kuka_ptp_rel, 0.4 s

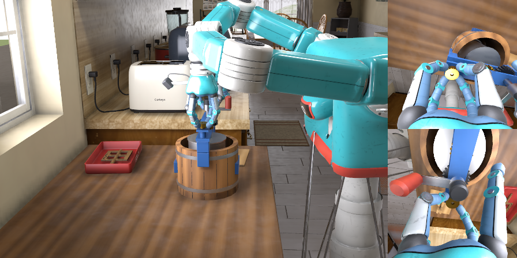R joints 111 49 -91 105 113 -78 115, 417 -113 222, 0 0 -100, 75 -66 0, 24, tips 0 -18 123, 86 0 117, 0 19 123, -91 0 113. L joints 97 35 -70 93 -80 95 41, 437 52 220, 0 0 -100, 79 -61 0, 25, tips 0 19 122, 19 0 122, 0 -19 123, -19 0 123. Torso joints 431. Base. Camera 428 1207 534, 3 -96 -28, -100 -2 -3

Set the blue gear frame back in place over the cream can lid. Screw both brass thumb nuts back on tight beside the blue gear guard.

R: PTP_REL {A1 -4.44, A2 -0.10, A3 5.61, A4 0.07, A5 -3.05, A6 -3.90, A7 -46.15}
R: GRIP(26.0)
R: SET_thumb({thumb_x 0.0, thumb_y 1.7, thumb_z 1.0})
R: SET_index({index_x 9.4, index_y 0.0, index_z -8.2})
R: SET_middle({middle_x 0.0, middle_y -2.2, middle_z 1.2})
R: SET_ring({ring_x -5.4, ring_y 0.0, ring_z -3.8})
L: PTP_REL {A1 1.84, A2 0.65, A3 -2.67, A4 0.15, A5 1.70, A6 -2.10, A7 47.29}
L: GRIP(24.6)
L: SET_thumb({thumb_x 0.0, thumb_y -3.3, thumb_z 0.0})
L: SET_index({index_x -2.4, index_y 0.0, index_z 0.0})
L: SET_middle({middle_x 0.0, middle_y 3.4, middle_z 0.0})
L: SET_ring({ring_x 3.5, ring_y 0.0, ring_z 0.0})
